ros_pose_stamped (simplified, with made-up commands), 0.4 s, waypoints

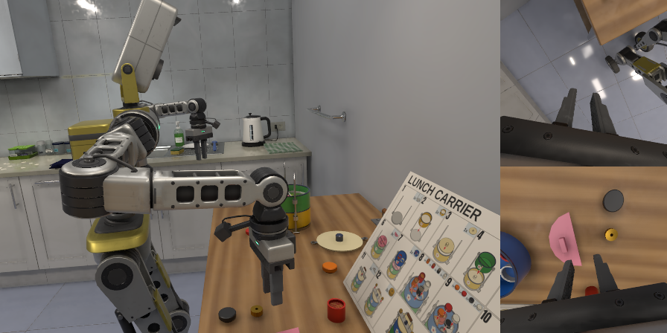R 296 -529 89, 0 1 -100, -7 100 1, 32. L 261 349 183, 0 0 -100, -77 -63 0, 23. Base. Camera 138 -1103 481, 21 95 -24, 97 -23 -6
right_pose: {position: {x: 0.2958, y: -0.5288, z: 0.0886}, orientation: {x: -0.037, y: 0.999, z: 0.004, w: 0.000}}
right_gripper: {position: 0.0318}
left_pose: {position: {x: 0.2614, y: 0.3495, z: 0.1832}, orientation: {x: 0.904, y: -0.427, z: 0.002, w: 0.002}}
left_gripper: {position: 0.0232}
base: {forward: 0.0000, left: 0.0000, turn_left: 0.000}

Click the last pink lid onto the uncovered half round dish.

right_pose: {position: {x: 0.2805, y: -0.5694, z: 0.0471}, orientation: {x: -0.022, y: 1.000, z: 0.000, w: 0.000}}
left_pose: {position: {x: 0.2615, y: 0.3496, z: 0.1831}, orientation: {x: 0.904, y: -0.427, z: 0.002, w: 0.001}}
